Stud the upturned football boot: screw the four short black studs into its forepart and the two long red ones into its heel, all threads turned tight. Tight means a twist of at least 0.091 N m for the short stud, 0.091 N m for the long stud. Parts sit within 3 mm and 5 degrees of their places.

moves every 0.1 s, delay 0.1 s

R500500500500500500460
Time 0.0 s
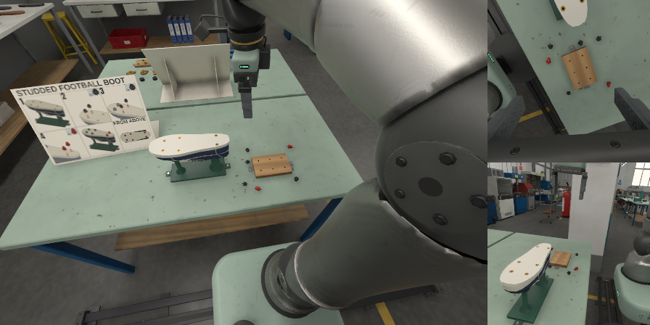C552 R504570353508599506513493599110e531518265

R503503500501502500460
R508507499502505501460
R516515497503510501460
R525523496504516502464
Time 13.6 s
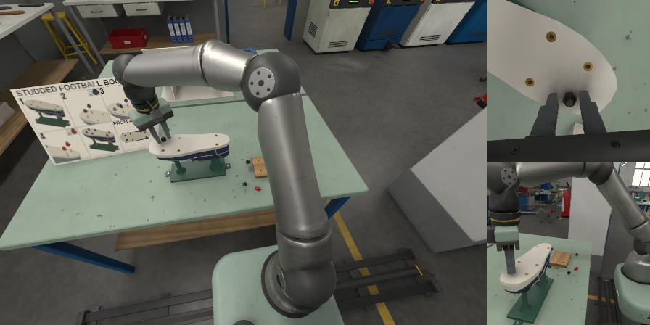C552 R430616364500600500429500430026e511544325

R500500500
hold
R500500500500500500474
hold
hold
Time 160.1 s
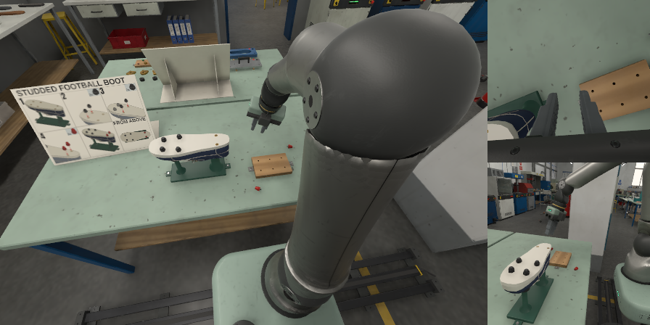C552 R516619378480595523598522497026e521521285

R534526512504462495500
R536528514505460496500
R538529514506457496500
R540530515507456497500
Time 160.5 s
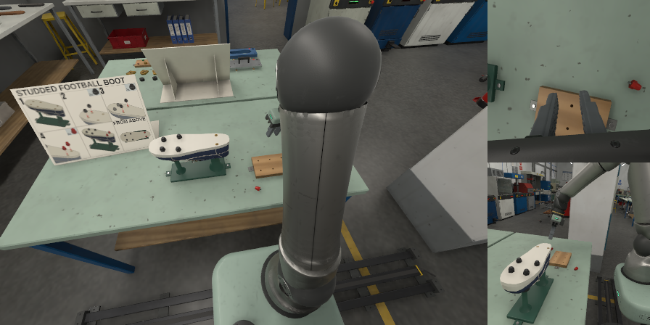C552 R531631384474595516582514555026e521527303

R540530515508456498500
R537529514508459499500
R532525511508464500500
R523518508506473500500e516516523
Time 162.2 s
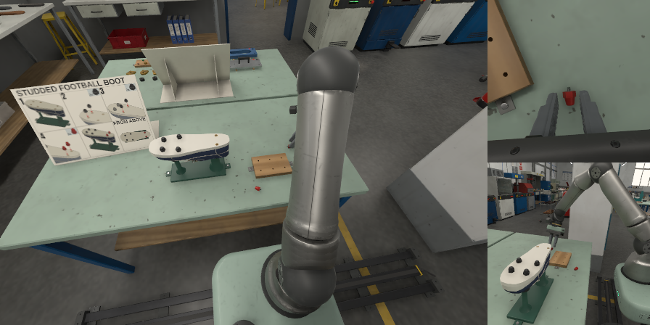C552 R552654392466594505516500599026e536544328

R500508500
R500504500
hold
hold
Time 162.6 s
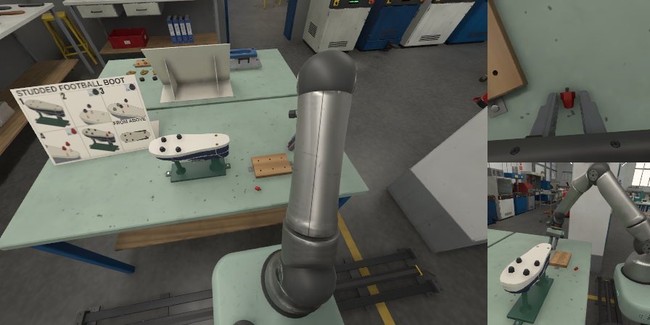C552 R552657392466594506517500599026e536545330

hold
R500500500500499500474
hold
hold
hold
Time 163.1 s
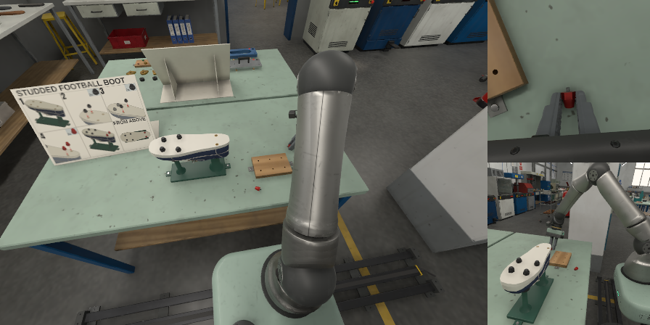C552 R552657392466594505516500599017e536545330

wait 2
R500495500
R500489500
R497480499501498499500
R493472498503496498500
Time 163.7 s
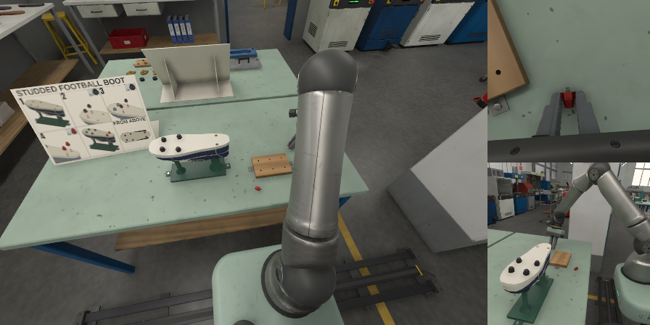C552 R552654392466594505515500599017e535542327

R485465496506491496500e487479474
R478462494509486494500e485475466
R470460492512481492500e486473458
R466460491514477491500e488473453
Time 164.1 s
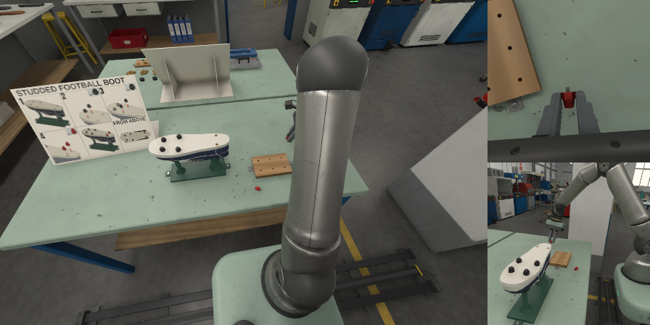C552 R545639390472595511498488599017e530532312

R463461490514475489500
R462461490513475488500
R462461490513475487500
R463461490512476487500
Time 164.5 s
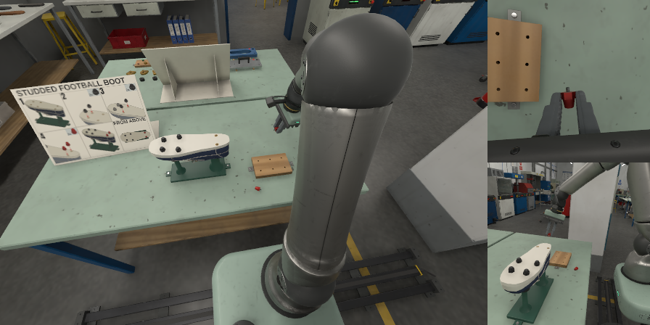C552 R528621386482596522459472587017e527522291

R463464489512476486500
R463468490513477486500
R464476490515479486500
R466486491518482487500
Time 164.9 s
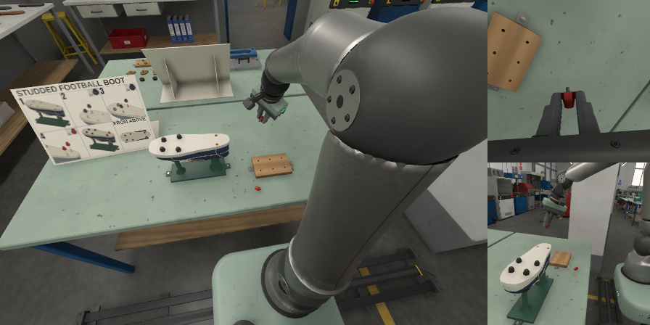C552 R512606382492593537426470560017e529519275

R468495492520486488500
R470501492520488489500
R474503493519489490500
R478503494516491491500
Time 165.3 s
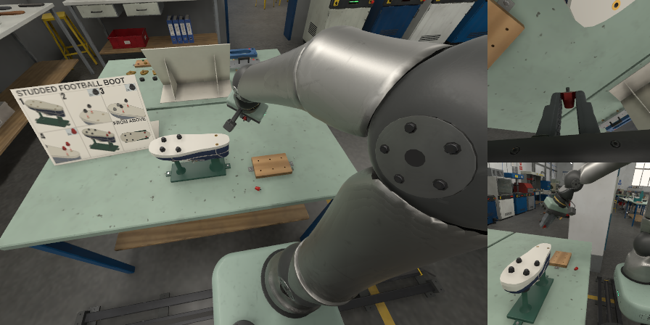C552 R498604378498579561410472533017e531518267

R480504494515493491500
R479504494515494491500
R478504494516494490500
R477503495517493489500
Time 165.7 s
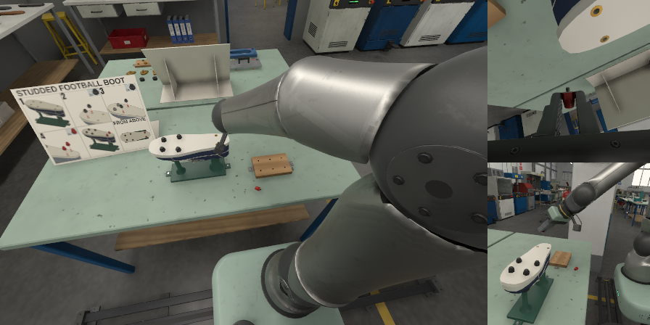C552 R489606375500563577404480517017e529519267

R476503495518493488500
R475503494518494488500
R479503495515496490500
R486502497510498493500
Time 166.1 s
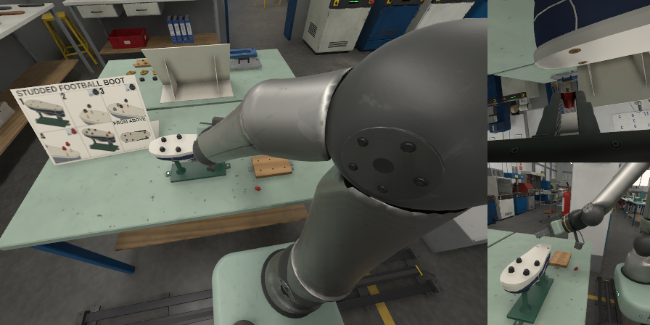C552 R478608372502541591400495504017e522520275

R492501498506499496500
hold
hold
hold
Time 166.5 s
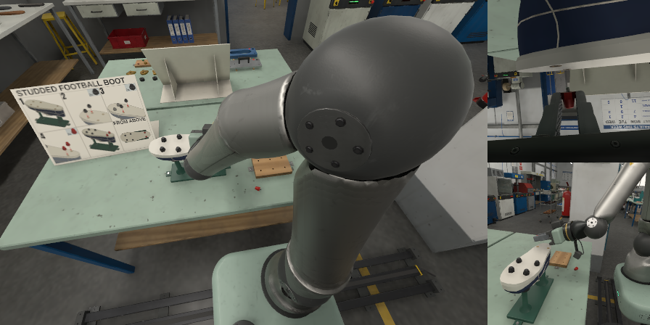C552 R475608372503534594400500503017e519520277

hold
R500503500
R499506500
R499509499499499499500
R499511499
